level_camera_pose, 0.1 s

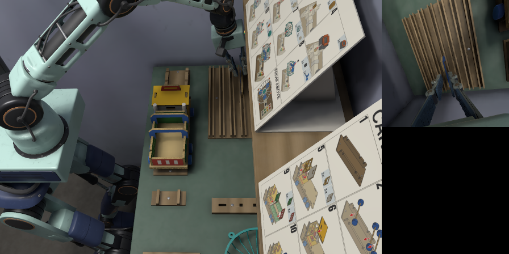R 94 945 885, 24 97 -1, -97 24 4, 18. Base. Camera 1024, -6 82 57, 100 7 0
R524736471524597499403524504018 B500500500

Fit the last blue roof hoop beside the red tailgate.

R524737471
